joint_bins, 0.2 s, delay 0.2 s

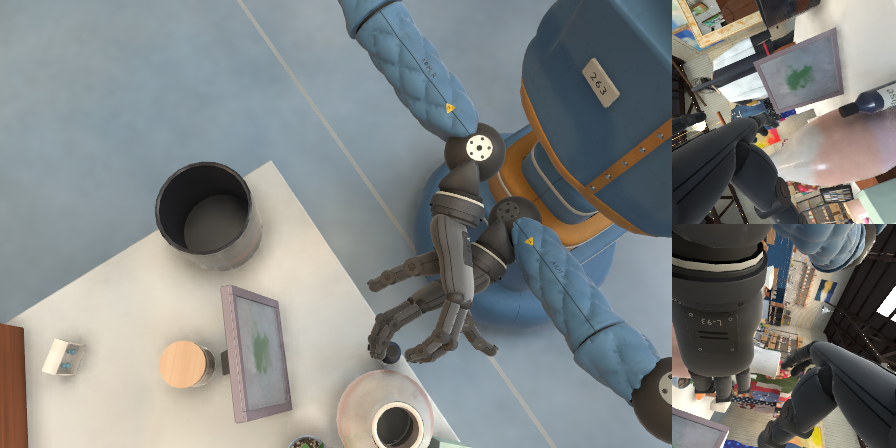R joints 97 22 -98 113 8 -53 25, 562 64 344, 91 2 -41, 6 98 20, 87, tips 17 -5 124, 28 99 125, 6 99 125, -17 99 121. L joints 92 14 -119 112 6 -112 48, 541 131 229, 56 79 -27, -83 54 -13, 96, tips 17 36 107, 32 -130 106, 6 -131 107, -20 -131 104. Torso joints 370. Camera 670 90 1127, -13 -21 -97, -84 55 -1

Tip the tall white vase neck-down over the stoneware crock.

119 113 121 108 105 143 122 232 128 128 128 128 128 128 128 128 128 128 128 128 112 122 128 103 111 134 110 255 128 128 128 128 128 128 128 128 128 128 128 128 127
